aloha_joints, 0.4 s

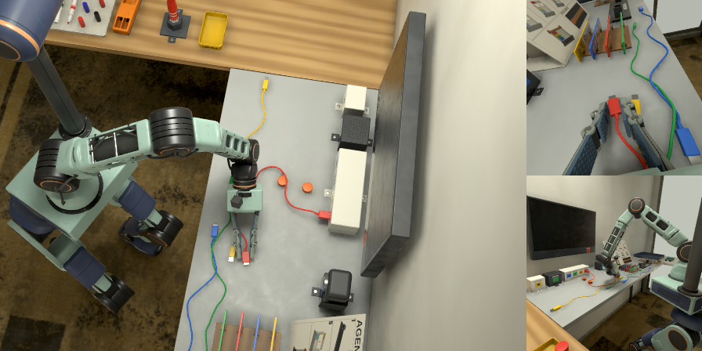R joints -31 49 17 110 105 -69 158, 478 140 23, 46 -64 -62, -82 -58 0, 22. Torso joints 314. Base. Camera 735 -241 1721, -18 32 -93, 83 56 3
[-0.536, 0.860, 0.300, 1.923, 1.835, -1.201, 2.765, 0.16, 0.314, 0.000, 0.000, 0.000]

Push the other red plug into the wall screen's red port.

[-0.538, 0.863, 0.299, 1.922, 1.834, -1.202, 2.766, 0.00, 0.314, 0.000, 0.000, 0.000]
